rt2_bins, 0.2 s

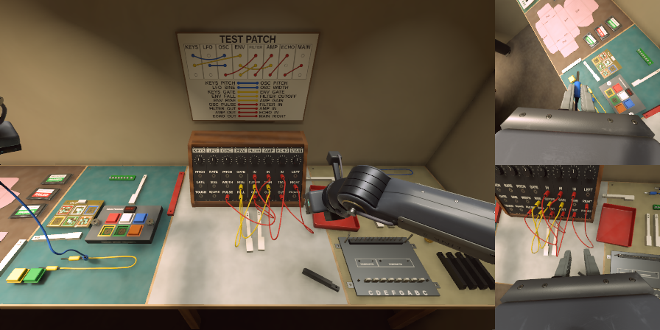R 428 -181 266, 52 9 -85, 17 -99 0, 24. L 411 571 413, 9 54 -84, 77 -57 -28, 12. Base. Head 0 42. Camera 56 1 746, 74 0 -67, 0 -100 0

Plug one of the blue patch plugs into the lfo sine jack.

0 128 128 128 128 128 128 199 133 129 150 124 129 114 255 128 128 128 128 128
